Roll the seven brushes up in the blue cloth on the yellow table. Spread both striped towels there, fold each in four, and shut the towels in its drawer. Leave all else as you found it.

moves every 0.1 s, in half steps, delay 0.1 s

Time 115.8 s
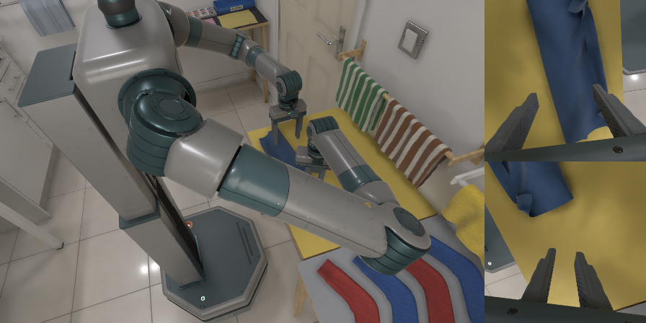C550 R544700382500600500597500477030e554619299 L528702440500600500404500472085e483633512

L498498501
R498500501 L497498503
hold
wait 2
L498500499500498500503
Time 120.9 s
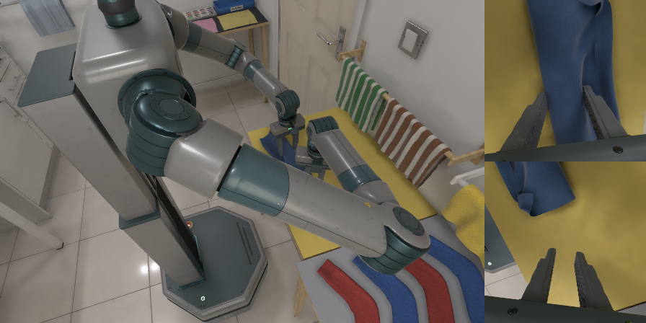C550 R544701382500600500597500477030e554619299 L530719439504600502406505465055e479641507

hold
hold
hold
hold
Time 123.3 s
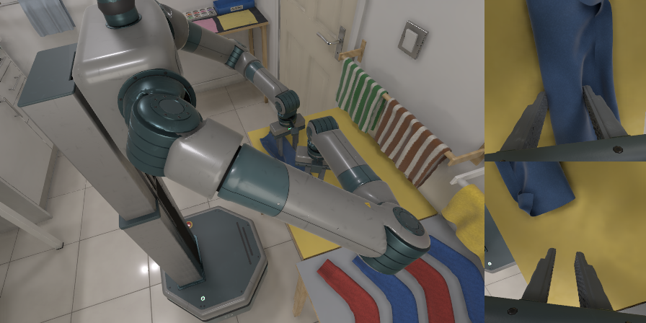C550 R544700382500600500597500477030e554619299 L530719439504600502406505465055e479641507

hold
hold
hold
hold
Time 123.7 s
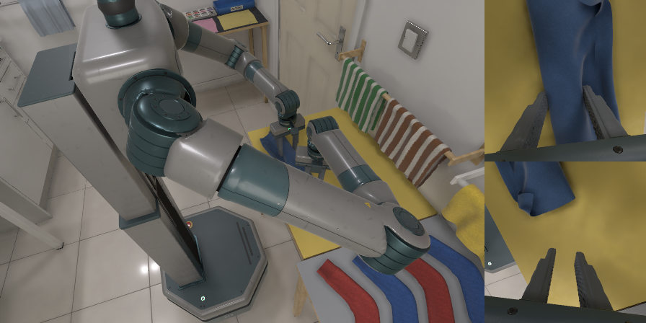C550 R544700382500600500597500477030e554619299 L530719439504600502406505465055e479641507

hold
hold
hold
L500500500500500500497
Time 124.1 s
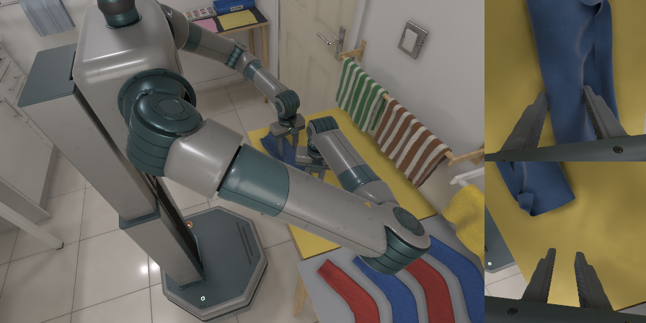C550 R544701382500600500597500477030e554619299 L530719439505600502406505465055e479641507

hold
hold
hold
L498502499500500500497
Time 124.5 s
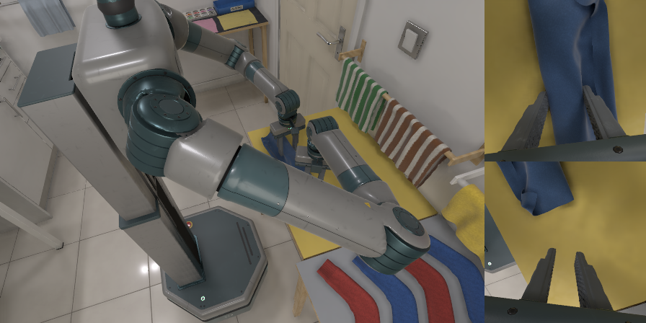C550 R544700382500600500597500477030e554619299 L530719439504600502406505465053e479641507

hold
L496500499500500500497
hold
L496502501500500500497
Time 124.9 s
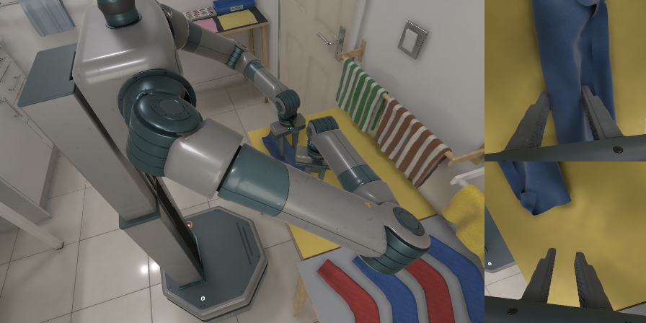C550 R544701382500600500597500477030e554619299 L530719439505600502406505465049e479641507

hold
L498500499500500500497
hold
L498498499500500500497
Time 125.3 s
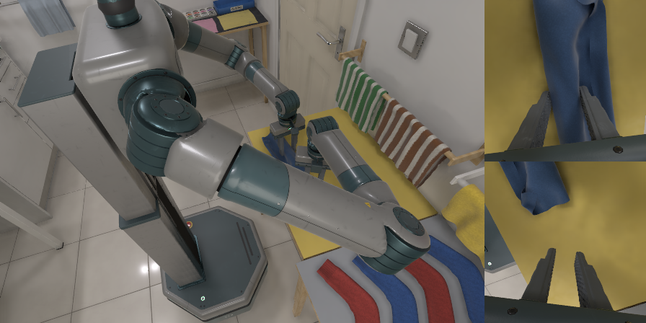C550 R544701382500600500597500477030e554619299 L530719439504600502406505465044e479641507

hold
L498500499500500500497
hold
L498500499501500498497
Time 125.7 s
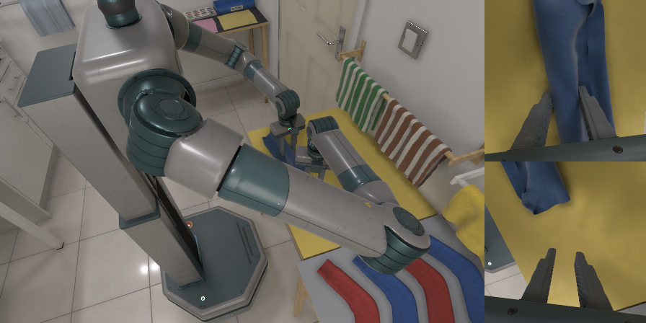C550 R544700382500600500597500477030e554619299 L530719439504600502406505465040e479641507

hold
L498500499500500500497
hold
L500500500500500500497
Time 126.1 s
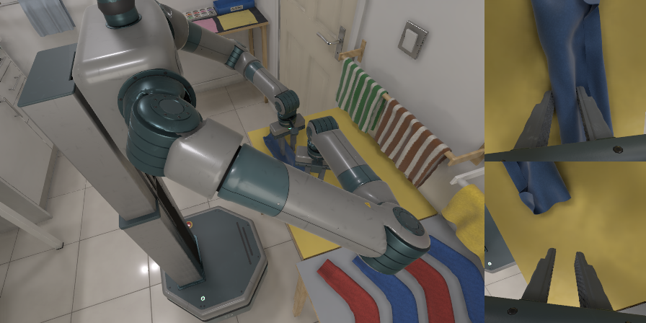C550 R544700382500600500597500477030e554619299 L530719439505600502406505465036e479641507

hold
hold
hold
hold
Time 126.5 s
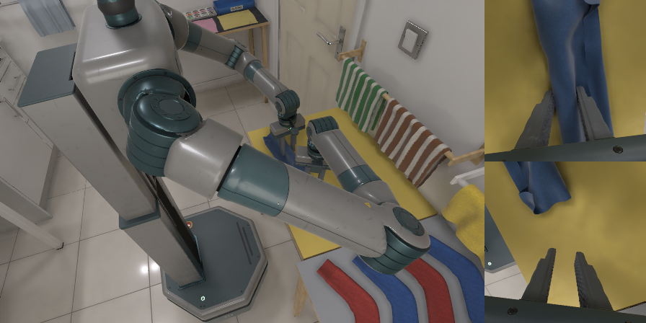C550 R544700382500600500597500477030e554619299 L530719439505600502406505465035e479641507

hold
hold
hold
hold
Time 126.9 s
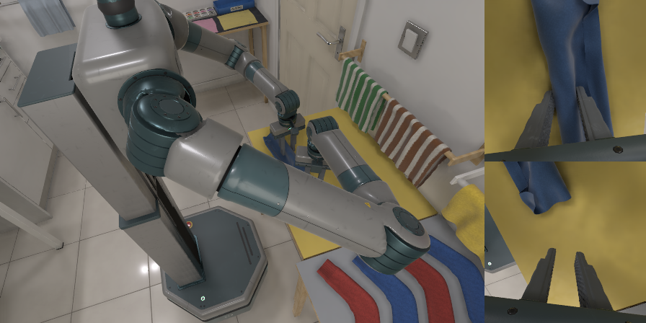C550 R544700382500600500597500477030e554619299 L530719439505600502406505465035e479641507

hold
hold
L498500501500500500497
hold
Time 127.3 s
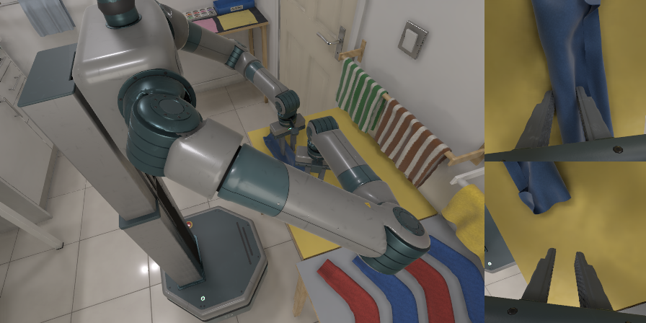C550 R544701382500600500597500477030e554619299 L530719439505600502406505465034e479641507

hold
hold
hold
hold
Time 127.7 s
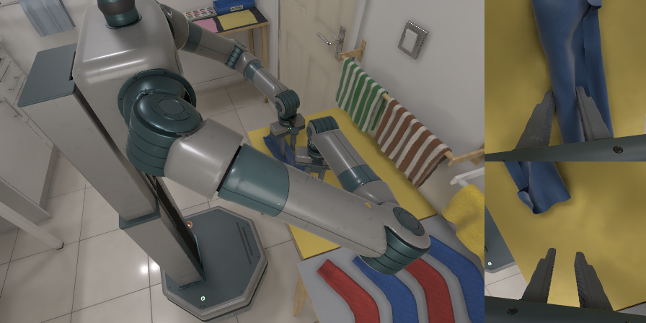C550 R544701382500600500597500477030e554619299 L530719439505600502406505465033e479641508

hold
L498500499500500500496
hold
L500500500500500500505
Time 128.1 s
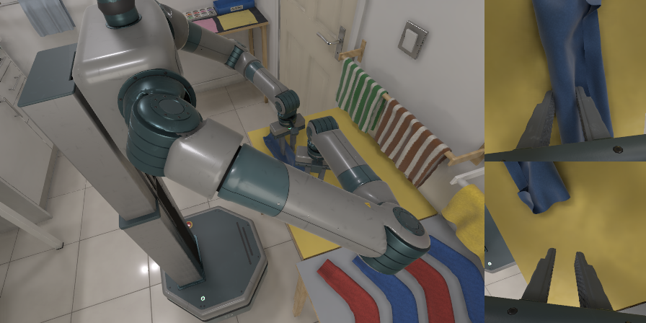C550 R544700382500600500597500477030e554619299 L530719439504600502406505465032e479641508

hold
hold
L498500499
hold
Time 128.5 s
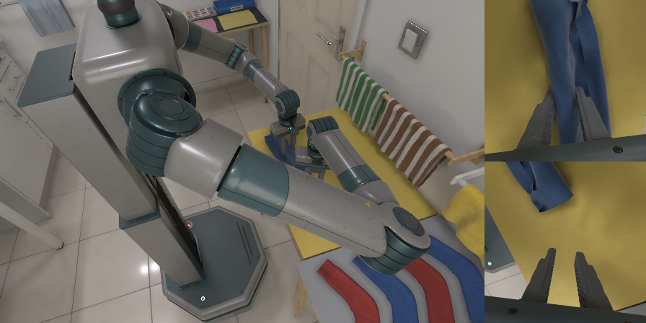C550 R544700382500600500597500477030e554619299 L530719439504600502406505465032e479641508

hold
hold
hold
hold
